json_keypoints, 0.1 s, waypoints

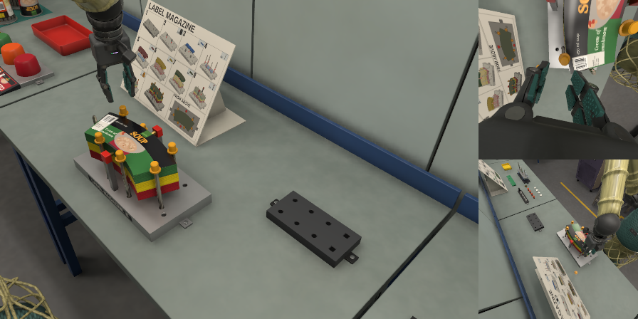R 610 16 207, 1 10 -100, -100 8 0, 43. Base. Camera 340 -927 784, 42 63 -65, 83 -55 1
{"arm": {"points": [609.1, 4.0, 326.6, 641.1, 13.3, 207.2, 578.7, 18.2, 207.2]}, "base": [0.0, 0.0, 0.000]}

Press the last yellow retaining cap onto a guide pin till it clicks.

{"arm": {"points": [623.9, 36.1, 318.8, 655.4, 50.6, 199.7, 593.0, 55.5, 200.3]}, "base": [0.6, 0.1, 0.000]}
